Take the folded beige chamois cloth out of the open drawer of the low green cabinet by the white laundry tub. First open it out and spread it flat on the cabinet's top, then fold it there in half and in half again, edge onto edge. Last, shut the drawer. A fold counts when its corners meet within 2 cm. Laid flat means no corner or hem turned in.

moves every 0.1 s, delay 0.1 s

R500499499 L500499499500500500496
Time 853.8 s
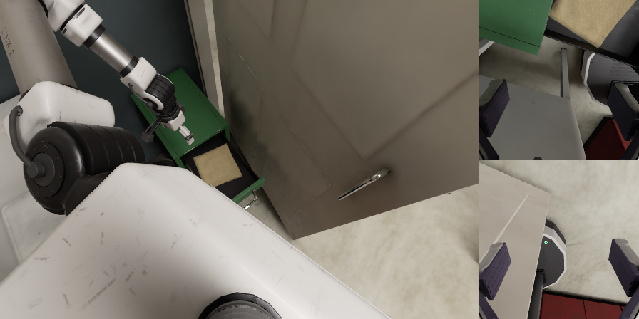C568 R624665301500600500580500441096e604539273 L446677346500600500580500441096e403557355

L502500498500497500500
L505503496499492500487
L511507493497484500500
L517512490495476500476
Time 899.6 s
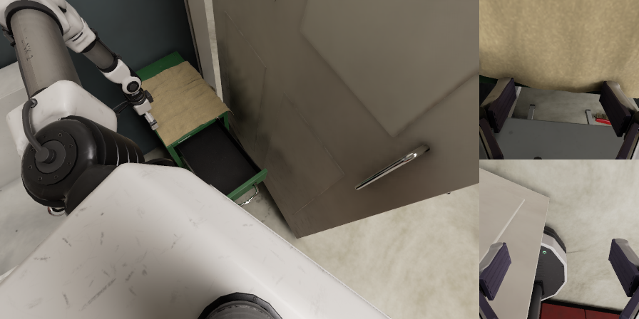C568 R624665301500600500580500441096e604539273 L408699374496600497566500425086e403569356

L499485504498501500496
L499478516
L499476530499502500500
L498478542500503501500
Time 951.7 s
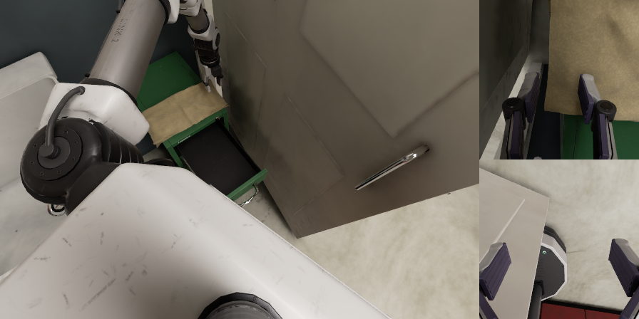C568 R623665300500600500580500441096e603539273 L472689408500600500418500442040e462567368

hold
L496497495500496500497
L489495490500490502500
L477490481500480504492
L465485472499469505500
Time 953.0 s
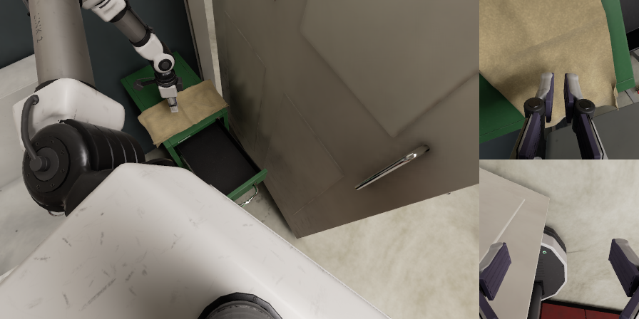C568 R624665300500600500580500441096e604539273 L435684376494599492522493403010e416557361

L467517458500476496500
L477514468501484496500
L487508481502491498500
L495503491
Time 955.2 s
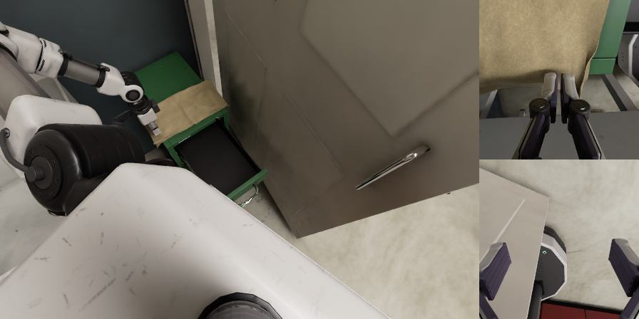C568 R624665301500600500580500441096e604540273 L420692358504600492558491419003e380574337

L498503499501500501500
L499508497
L502510496500500500500
L503507497
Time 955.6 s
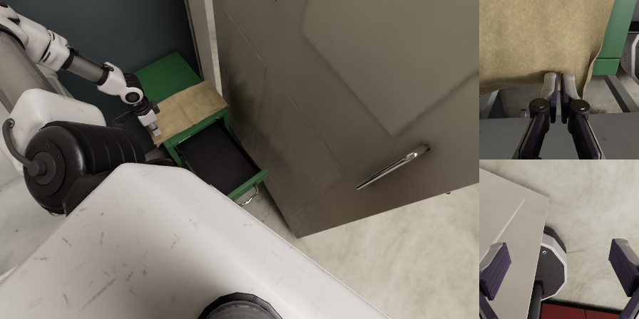C568 R624665301500600500580500441096e604540273 L420694358503600493558492419003e388569345

L501503498
hold
hold
hold
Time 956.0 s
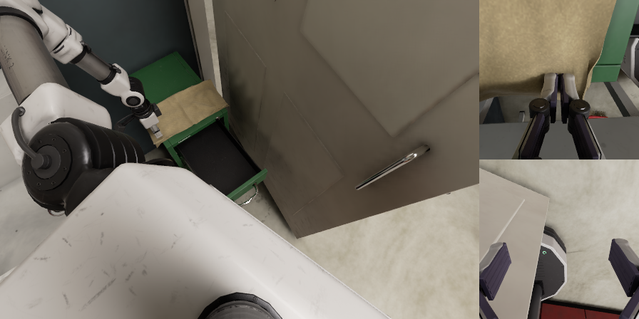C568 R624665301500600500580500441096e604539273 L421696357504600492558492419003e394568350

hold
hold
L500499499
hold
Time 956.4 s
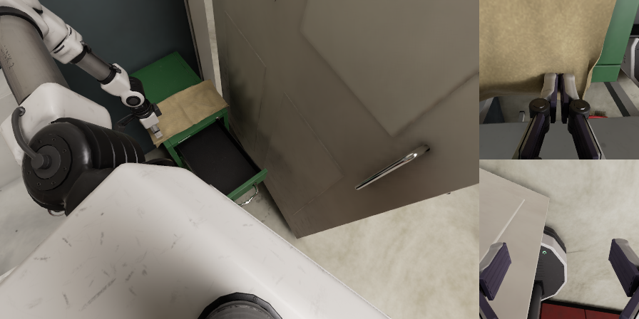C568 R624665301500600500580500441096e604540273 L421696357504600492558492419003e394568350

L500499499
hold
hold
L500500499
hold
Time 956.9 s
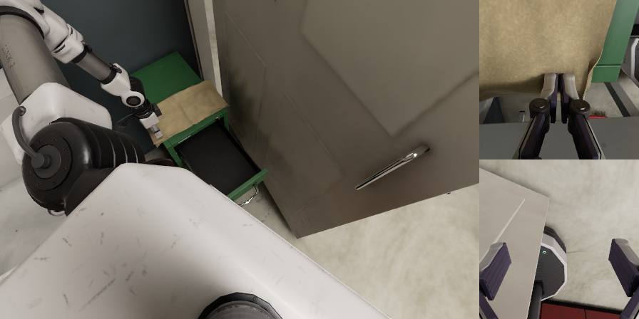C568 R624665301500600500580500441096e604540273 L421697357504600492558492419003e394568350

L500500499
L500501499
L501500498499500500508
L502500497499500499500
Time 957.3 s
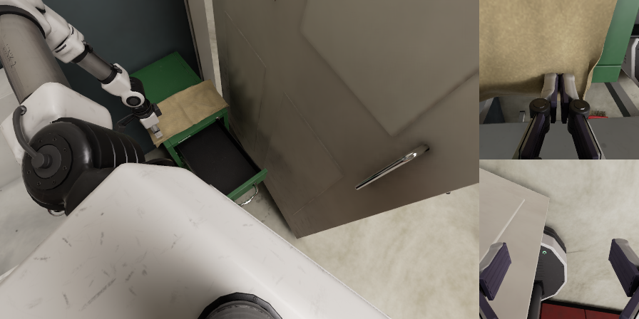C568 R624665301500600500580500441096e604540273 L420697357503600492558492419002e395568351

L502500495499500499516
L502500495
L503500495501500501507
L503500494503500502500
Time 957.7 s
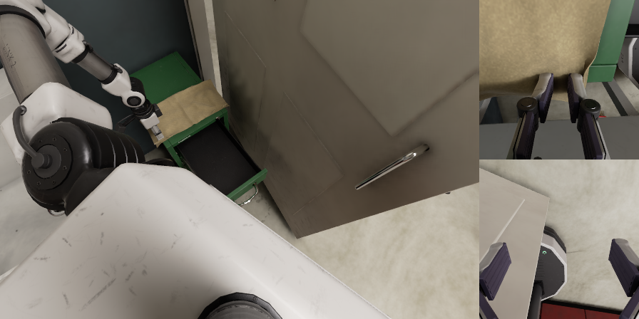C568 R624665301500600500580500441096e604540273 L421696357504600491558490419018e395568351

L503501494505501503500
L502501495505500504500
L501501496505500503500
L500500498503500502500
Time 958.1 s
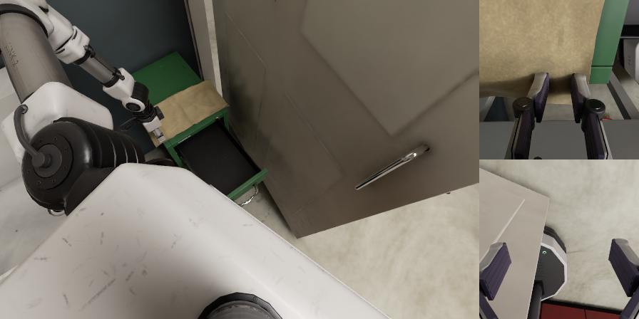C568 R624665301500600500580500441096e604540273 L422697355500600497558498419025e397568352

L500500499502500501500
L500501500
L501501501
L502500502
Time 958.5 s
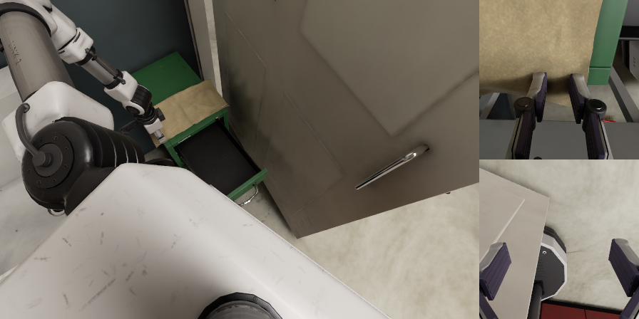C568 R624665301500600500580500441096e604540274 L423697355498600500558501419025e398568353

hold
hold
hold
L500495502499501501500
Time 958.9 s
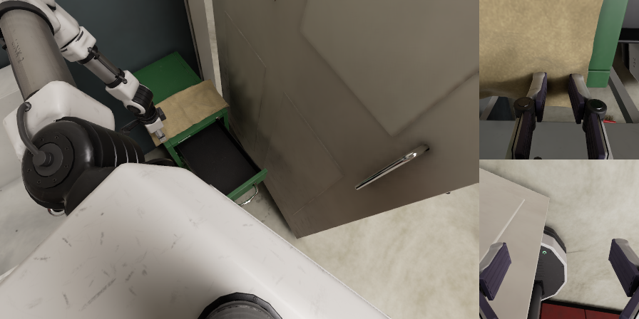C568 R624665301500600500580500441096e604540273 L423697355498600500558501419025e399568354

L502490505497503502504
L508481513495509503500
L515474522495517504505
L523473534495526503500
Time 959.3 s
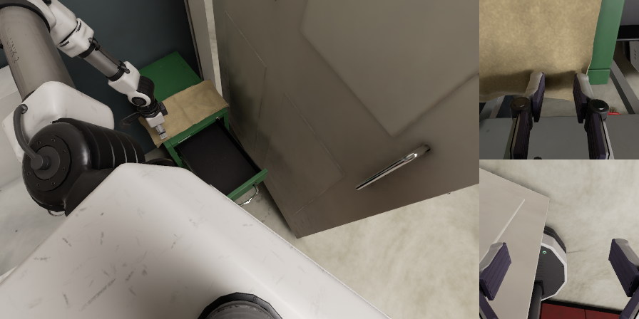C568 R624665301500600500580500441096e604539273 L425692359495600495551499414032e399566353

L530476542495532501500
L535483546496537499500
L539489546498539498503
L541494545499541497500
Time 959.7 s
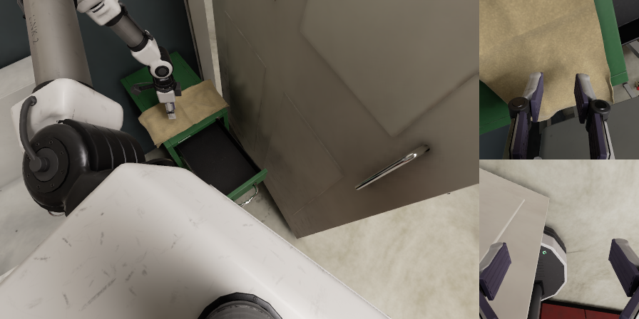C568 R624665301500600500580500441096e604539273 L437684376491599493508493401034e417556362

L542497543499540496500
L544501542500540495500
L545506541501539495500
L545511538502538495500
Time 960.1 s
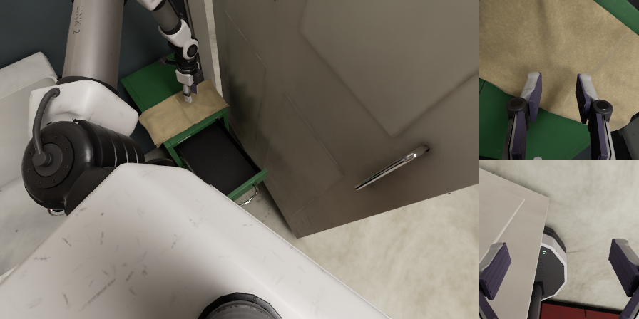C568 R624665300500600500580500441096e603539273 L454684394492600496455493411035e443556368

L543515534503535495503
L533513525502526495500
L522509516501518495500
L510504507500509496500
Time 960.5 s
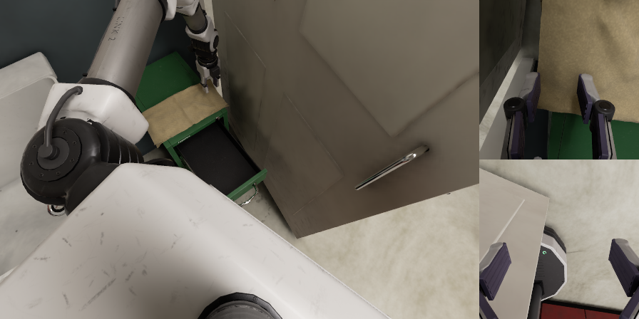C568 R623665300500600500580500441096e603539273 L470689407497600500422498438038e461565368

hold
hold
L499498499
hold
